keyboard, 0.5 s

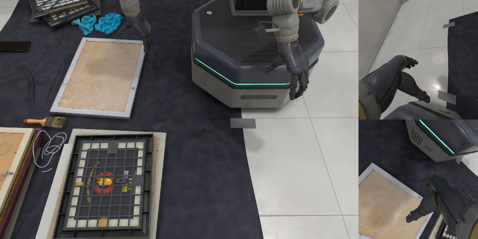R -193 781 984, -50 87 3, 86 50 -5, 96, tips 15 -12 123, 21 106 124, 4 106 126, -13 107 122, -28 104 102. L 307 685 648, -13 99 2, -58 -9 81, 96, tips 15 12 123, 21 -106 124, 4 -106 125, -13 -107 122, -28 -104 102. Camera 984, -1 80 60, 100 1 0

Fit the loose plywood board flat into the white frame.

R> a1 s1
